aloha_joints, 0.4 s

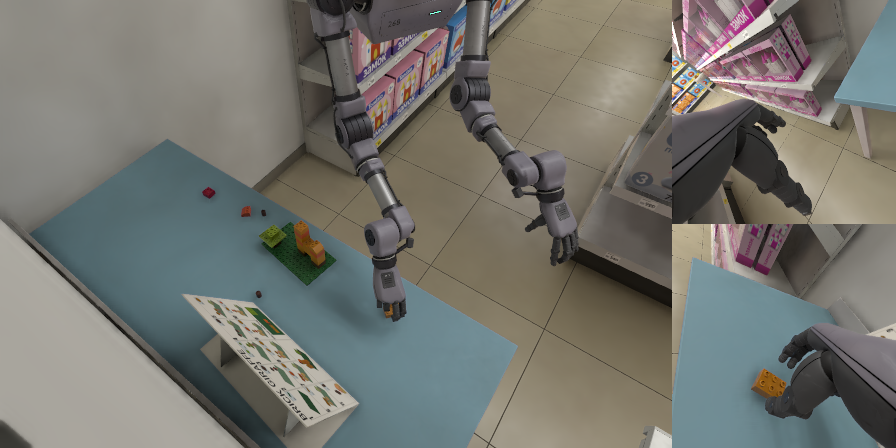R joints 17 -1 56 -13 -35 19, 567 -281 49, 2 0 -100, 98 -19 2, 53, tips 15 13 125, 24 80 125, 5 81 125, -11 40 66, -27 37 59. L joints 24 -15 65 -18 -54 8, 621 140 163, 0 0 -100, -100 0 0, 96, tips 15 12 123, 26 -105 124, 5 -106 125, -16 -106 122, -40 -102 103. Torso joints 608. Base. Camera 1022 -606 1121, -58 21 -79, 39 92 -4
[0.422, -0.263, 1.142, -0.321, -0.935, 0.135, 1.00, 0.015, 0.012, 0.123, 0.026, -0.105, 0.124, 0.005, -0.106, 0.125, -0.016, -0.106, 0.122, -0.040, -0.102, 0.103, 0.288, -0.016, 0.979, -0.229, -0.618, 0.338, 0.55, 0.015, 0.013, 0.125, 0.024, 0.080, 0.125, 0.005, 0.081, 0.125, -0.011, 0.040, 0.066, -0.027, 0.037, 0.059, 0.608, 0.000, 0.000, 0.000]

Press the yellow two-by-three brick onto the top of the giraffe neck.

[0.422, -0.263, 1.142, -0.321, -0.935, 0.135, 1.00, 0.015, 0.012, 0.123, 0.026, -0.105, 0.124, 0.005, -0.106, 0.125, -0.016, -0.106, 0.122, -0.040, -0.102, 0.103, 0.322, -0.026, 0.861, -0.277, -0.538, 0.387, 0.40, 0.015, 0.021, 0.124, 0.023, 0.072, 0.125, 0.005, 0.072, 0.125, -0.012, 0.041, 0.066, -0.027, 0.038, 0.060, 0.608, 0.000, 0.000, 0.000]
